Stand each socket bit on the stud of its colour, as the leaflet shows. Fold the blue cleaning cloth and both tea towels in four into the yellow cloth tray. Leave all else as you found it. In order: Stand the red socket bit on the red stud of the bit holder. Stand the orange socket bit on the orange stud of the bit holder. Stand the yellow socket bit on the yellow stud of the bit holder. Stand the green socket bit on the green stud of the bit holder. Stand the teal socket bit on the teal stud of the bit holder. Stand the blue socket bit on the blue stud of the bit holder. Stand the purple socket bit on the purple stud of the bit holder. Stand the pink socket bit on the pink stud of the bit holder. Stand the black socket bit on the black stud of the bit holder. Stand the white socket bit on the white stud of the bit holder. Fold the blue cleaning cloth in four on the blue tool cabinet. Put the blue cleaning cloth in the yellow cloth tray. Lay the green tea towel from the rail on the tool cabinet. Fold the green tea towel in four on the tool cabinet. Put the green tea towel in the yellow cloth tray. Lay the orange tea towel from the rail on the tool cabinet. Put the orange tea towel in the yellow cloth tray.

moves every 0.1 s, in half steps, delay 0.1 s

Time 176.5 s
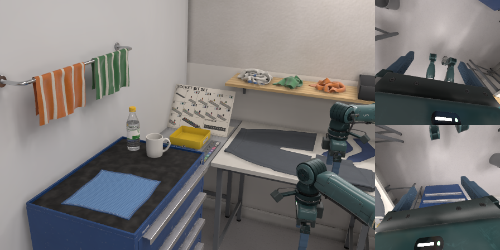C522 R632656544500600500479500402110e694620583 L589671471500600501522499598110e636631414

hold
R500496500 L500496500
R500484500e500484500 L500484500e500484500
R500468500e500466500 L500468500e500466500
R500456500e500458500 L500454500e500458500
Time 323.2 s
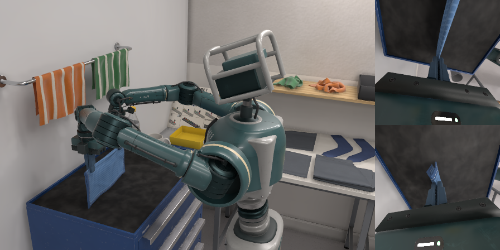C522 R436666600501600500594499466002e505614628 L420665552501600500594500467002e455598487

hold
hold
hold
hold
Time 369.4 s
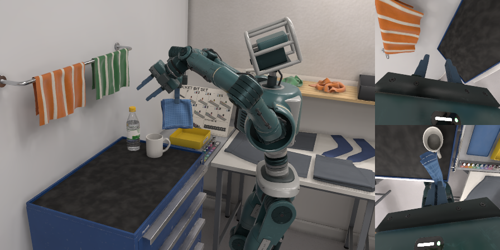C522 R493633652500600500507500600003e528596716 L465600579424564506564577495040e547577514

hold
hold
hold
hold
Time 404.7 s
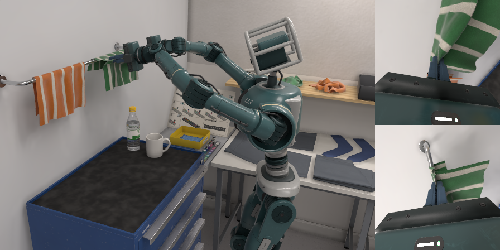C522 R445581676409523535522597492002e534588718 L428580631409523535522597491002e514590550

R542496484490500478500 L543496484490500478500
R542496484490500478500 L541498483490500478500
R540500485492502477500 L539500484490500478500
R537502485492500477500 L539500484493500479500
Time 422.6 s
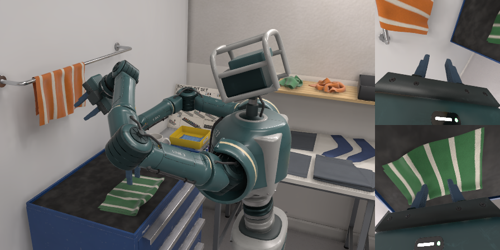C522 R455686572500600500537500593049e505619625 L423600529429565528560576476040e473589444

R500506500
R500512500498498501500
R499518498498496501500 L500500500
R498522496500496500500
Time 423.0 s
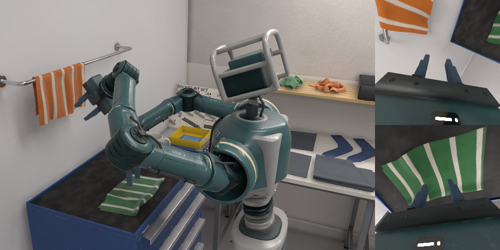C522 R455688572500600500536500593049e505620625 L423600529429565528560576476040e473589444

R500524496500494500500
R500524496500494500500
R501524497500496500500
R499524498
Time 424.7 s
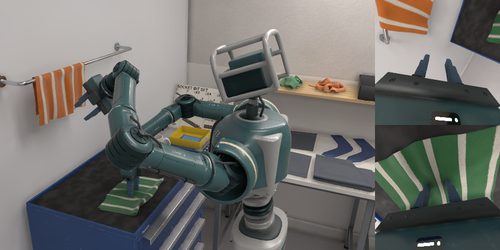C522 R454700571500600500531500595035e504627624 L423600529429565528560576476040e473589444

hold
hold
R502504499500500500490
hold
R501504502
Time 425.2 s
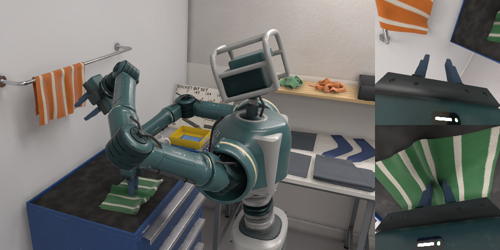C522 R454700570500600500531500595021e504627624 L423600529429565528560576476040e473589444

hold
R501504502500500500490
hold
hold
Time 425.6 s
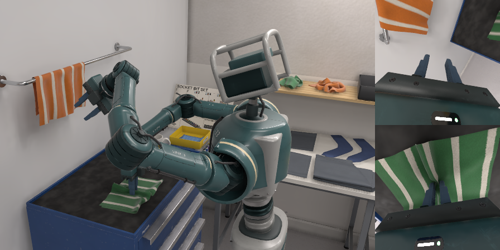C522 R454699570499600500531501595012e504626624 L423600529429565528560576476040e473589444

hold
R501504502499500498494
R501504502499500498494
hold
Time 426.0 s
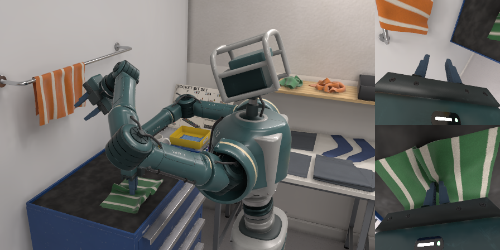C522 R454699570500600499531501595009e504627624 L423600529429565528560576476040e473589444

hold
R501494502
R501482502
R500466500
R500454500502502499500
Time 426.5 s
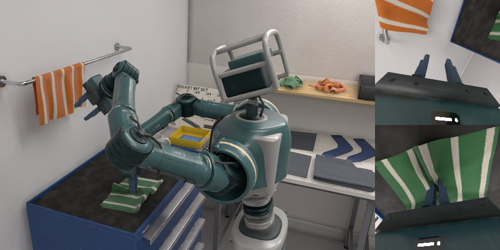C522 R454697571500600499531501595008e504626624 L423600529429565528560576476040e473589444

R500450500
R500452500
R500452500
R500450500
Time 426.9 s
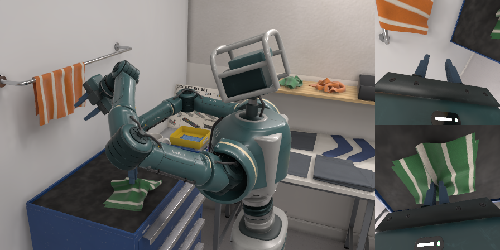C522 R454686570500600500532500595008e505620624 L423600529429565528560576476040e473589444

R500452500
R500452500
R501452502
R501452502502502499500
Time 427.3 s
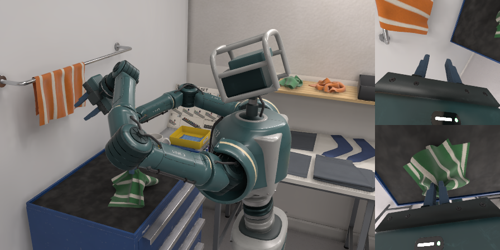C522 R454675570500600500532500595008e506615625 L423600529429565528560576476040e473589444

R502452504
R506454506
R512458514
R517460518
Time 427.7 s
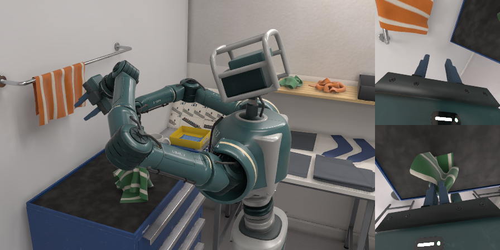C522 R455665572500600501533499595008e507610625 L423600529429565528560576476040e473589444

R518460520500502500500
R519460522e521474518
R519464524500502500500
R519462524
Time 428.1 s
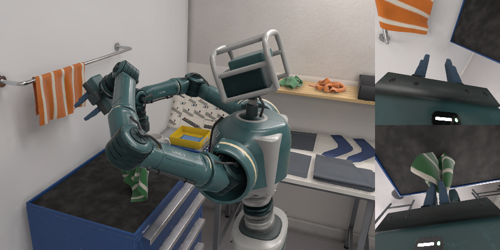C522 R459656576500600500534500594008e511605629 L423600529429565528560576476040e473590444

R519462524502502499500
R519462524
R519462524500502500500
R521462523
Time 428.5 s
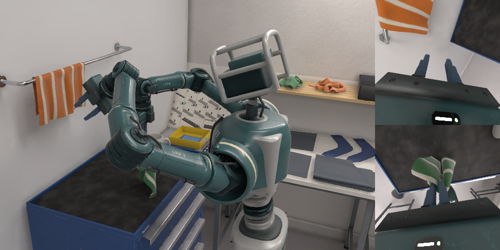C522 R464647581500600501535499594008e516601633 L423600529429565528560576476040e473590444

R521462523
R519462524500502500500
R519462524
R519464524501502497500
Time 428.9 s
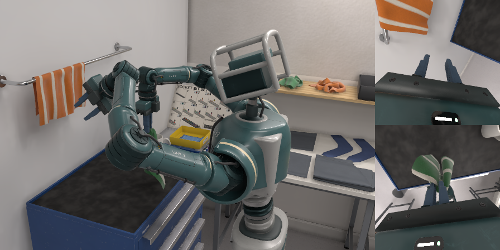C522 R468639587500600500536500593008e521598637 L423600529429565528560576476040e473590444

R515470519
R511478512500502500500
R506490506
hold
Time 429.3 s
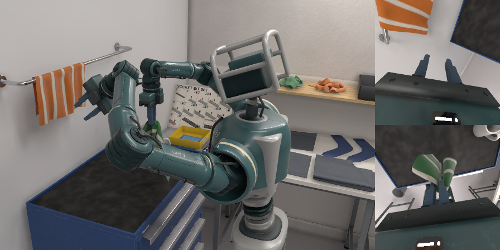C522 R472633590500600501538499593008e525595639 L423600529429565528560576476040e473590444

hold
hold
hold
hold
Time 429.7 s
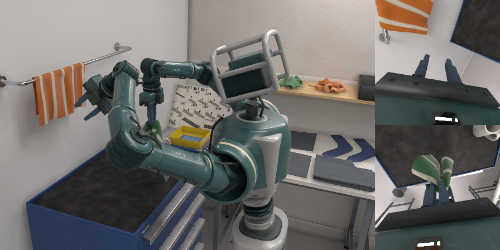C522 R471633590500600501538499593008e525595640 L423600529429565528560576476040e473590444

hold
hold
hold
hold
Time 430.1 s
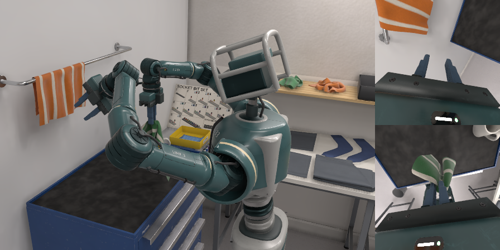C522 R471633590500600501538499593008e525595640 L423600529429565528560576476040e473590444

hold
hold
hold
hold
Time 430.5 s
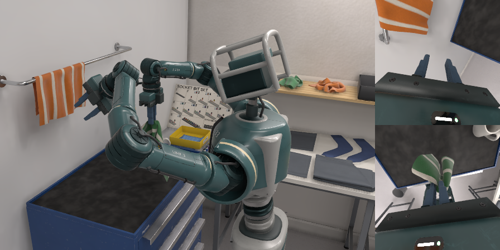C522 R471633590500600501538499593008e525595640 L423600529429565528560576476040e473590444

hold
hold
R497506495
R494512489
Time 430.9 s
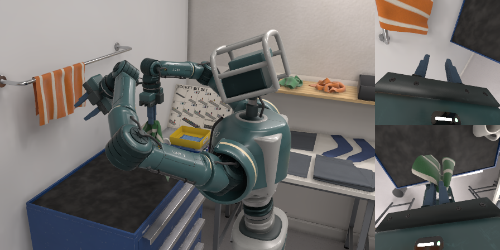C522 R471633590500600501538499593008e525595640 L423600529429565528560576476040e473590444

R493520483
R490528478
R489530476
R490530478
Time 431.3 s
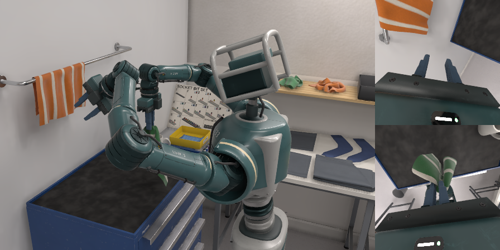C522 R470638586500600501538499593008e522597638 L423600529429565528560576476040e473590444

R490530478
R490530478
R489528479498498501500
R489528479
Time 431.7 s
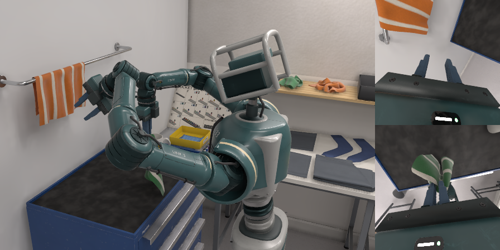C522 R467645581500600501537499593008e519599635 L423600529429565528560576476040e473590444

R490530478
R489530476
R489530476
R490528478
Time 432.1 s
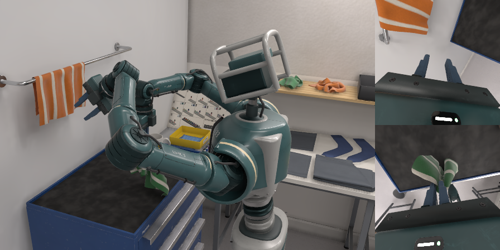C522 R465651576500600500537500593008e515602633 L423600529429565528560576476040e473590444

R490528481
R490530481
R489530483
R487530489
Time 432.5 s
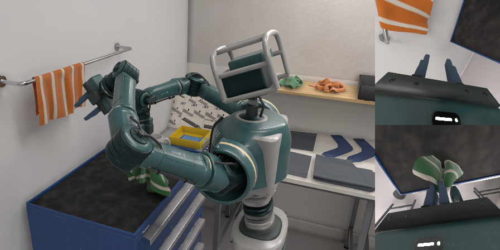C522 R463658572500600500537500593008e511605629 L423600529429565528560576476040e473590444

R486532494
R482532501
R480530506
R477528508
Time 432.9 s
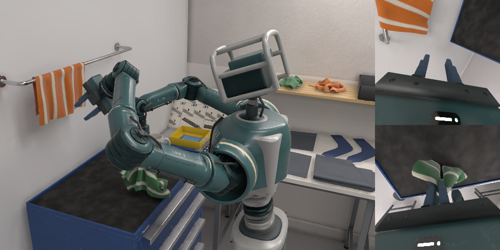C522 R459665571500600500537500593008e509608627 L423600529429565528560576476040e473590444

R475524509
R473524510
R472522511
R472522511
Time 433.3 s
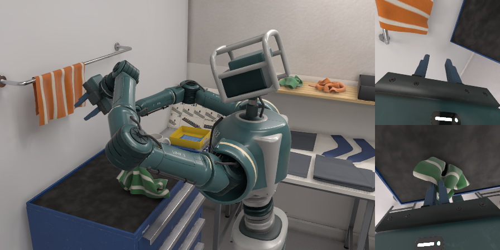C522 R453671573500600500537500593008e507612626 L423600529429565528560576476040e473590444

R472524511
R474526511
R476526511
R475528509
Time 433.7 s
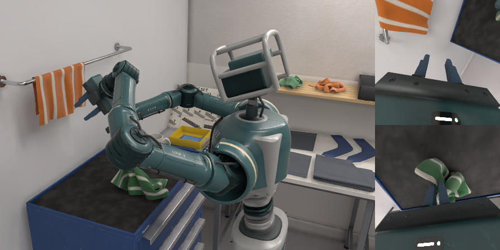C522 R448676576500600500537500593008e505615624 L423600529429565528560576476040e473590444

R475528509
R478528510
R481522508
R487516505
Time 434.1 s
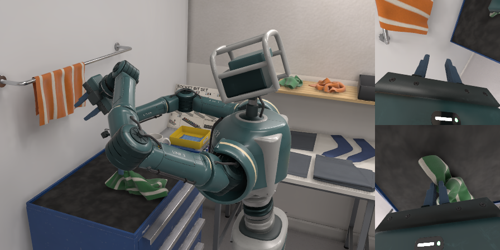C522 R442682578500600500537500593008e503619621 L423600529429565528560576476040e473590444

hold
R498502501
hold
hold
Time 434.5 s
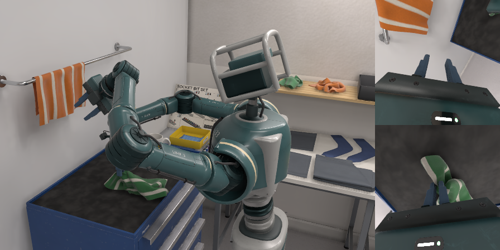C522 R441684578500600500537500593008e503621620 L423600529429565528560576476040e473590444

hold
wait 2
R492502502
R482504505
R473508510
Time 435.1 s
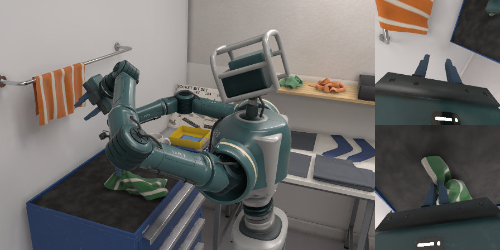C522 R440684579500600500537500593008e502621620 L423600529429565528560576476040e473590444

R465510512
R464512513
R464514513498500501500
R465514512
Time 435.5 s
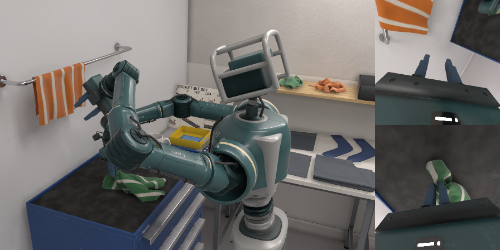C522 R433686581500600500537500593008e500623614 L423600529429565528560576476040e473590444

R466518514
R468522513
R470522512
R475518509
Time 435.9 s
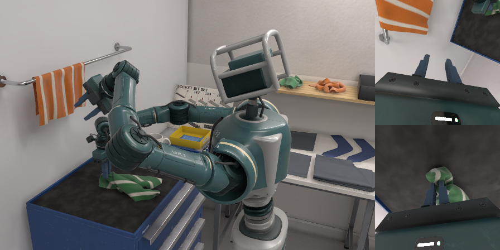C522 R425690584500600499537501593008e497627606 L423600529429565528560576476040e473590444

R482514505500502500518
R490504503
R495494503501500502529
R496484502
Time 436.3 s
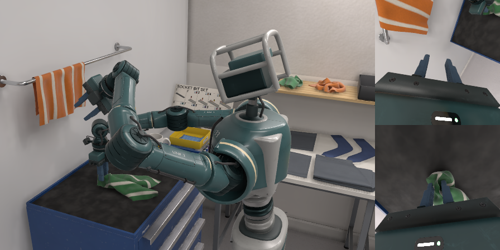C522 R422692585500600499537501593024e496630598 L423600529429565528560576476040e473590444

R496480502500500500516
R498478501
R500478500500502500500
R501478502
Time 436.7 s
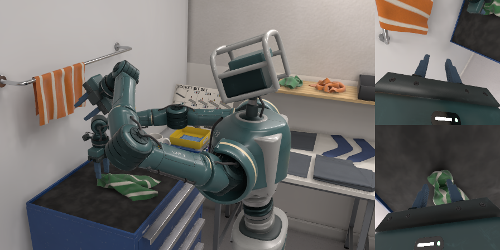C522 R422688586500600499537501593045e496628597 L423600529429565528560576476040e473590444

R503478501500504500500
R502480499
R502480499500502500500
R503478501500504500500
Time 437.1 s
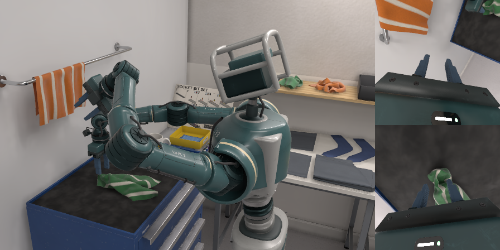C522 R422683586500600499539501592045e496626599 L423600529429565528560576476040e473590444

R503478501
R501484502500502500500
R503488501500504500500
R506488503500508500500
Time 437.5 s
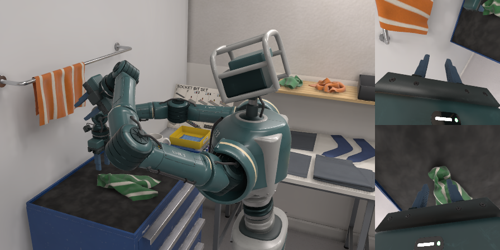C522 R422679586500600499542501591045e496623600 L423600529429565528560576476040e473590444

R512486505500514500500
R522482507500524500500
R528476510500532500497
R530474513501534497500
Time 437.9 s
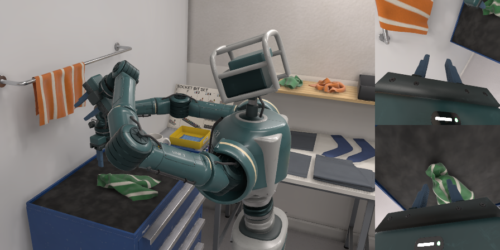C522 R426676587499600500554501584045e498620607 L423600529429565528560576476040e473590444

R531474511501534497500
R530474509500532500500
R531476511499532498500e520476537
R532480512499534498500e521476534
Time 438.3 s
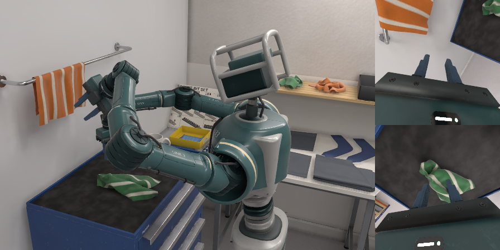C522 R433670589500600500574500567042e502616617 L423600529429565528560576476040e473590444

R532484512500534500497
R533490512500534500500
R536498512499534498500
R536502512499532498500
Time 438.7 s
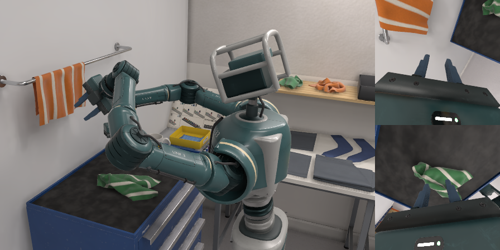C522 R440667592499600500589501545039e507611625 L423600529429565528560576476040e473590444

R536504512499532498500
R536504512499534498500
R538504511502534499500
R538506511502534499500
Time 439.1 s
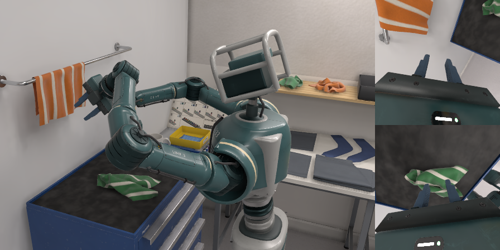C522 R448668595500600499598500521039e512610633 L423600529429565528560576476040e473590444

R536506512500532500500
R537504514499532498500
R537504514499534498500
R538506511500534500500
